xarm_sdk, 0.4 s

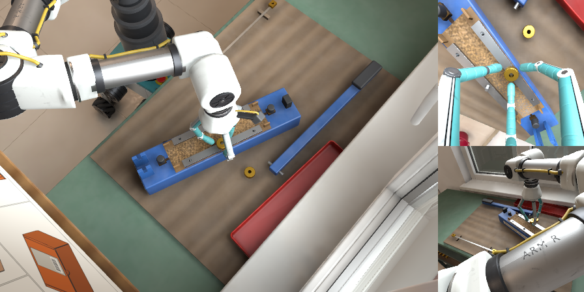R 550 -282 96, 0 0 -100, -8 -100 0, 37, tips 0 -25 199, 22 12 199, -21 12 199. Base. Camera 818 -594 1136, -24 27 -93, 82 57 -5
arm.set_servo_cartesian([549.8, -282.2, 96.4, -179.9, 0.1, -4.7])
arm.set_gripper_position(180)
arm.move_thumb(0.0, -25.4, 199.4)
arm.move_index(21.5, 12.2, 199.4)
arm.move_middle(-21.1, 12.4, 199.0)
base.move(0.0, 0.0, 0.0)

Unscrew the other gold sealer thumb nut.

arm.set_servo_cartesian([550.5, -282.2, 94.0, -179.8, -0.1, -4.7])
arm.set_gripper_position(148)
arm.move_thumb(0.0, -20.4, 199.4)
arm.move_index(17.5, 10.2, 199.4)
arm.move_middle(-18.1, 10.4, 199.0)
base.move(0.1, -0.1, 0.0)
